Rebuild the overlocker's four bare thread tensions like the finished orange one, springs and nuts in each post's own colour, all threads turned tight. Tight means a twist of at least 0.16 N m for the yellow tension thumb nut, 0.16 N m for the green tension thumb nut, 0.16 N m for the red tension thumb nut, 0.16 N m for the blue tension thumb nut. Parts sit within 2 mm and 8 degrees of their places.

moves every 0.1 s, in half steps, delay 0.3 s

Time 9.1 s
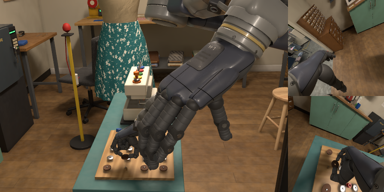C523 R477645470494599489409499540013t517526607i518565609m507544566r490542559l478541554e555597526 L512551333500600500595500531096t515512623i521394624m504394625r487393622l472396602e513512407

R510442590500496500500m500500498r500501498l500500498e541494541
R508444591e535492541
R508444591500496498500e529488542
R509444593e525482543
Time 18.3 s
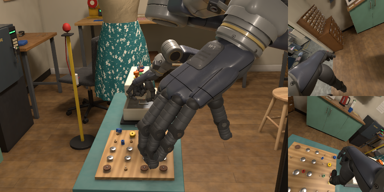C523 R492618505496599488406500535025t516519606i516575608m507544574r490541566l479539559e583597539 L512551333500600500595500531096t515512623i521394624m504394625r487393622l472396602e513512407

R505560412500502500500
R505562412
R503560415499504502500
R504552427e511514429
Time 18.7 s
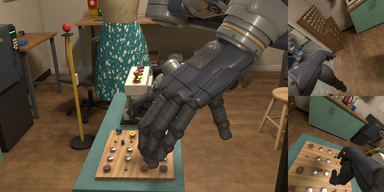C523 R493632486496599488407500536025t516519606i516575608m507544574r490541566l479539559e581602528 L512550333500600500595500531096t515512623i521394624m504394625r487393622l472396602e513512407

R506546443500502500500e486504470
R504544451
R500544459
R500550467
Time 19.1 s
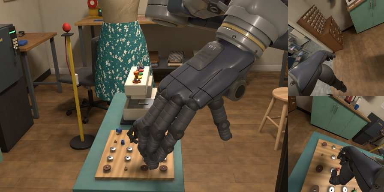C523 R493644469495599488408500538025t516519606i516575608m507544574r490541566l479539559e581605515 L512551333500600500595500531096t515512623i521394624m504394625r487393622l472396602e513512407

R503544479
R504534491
R502518500
R502506501
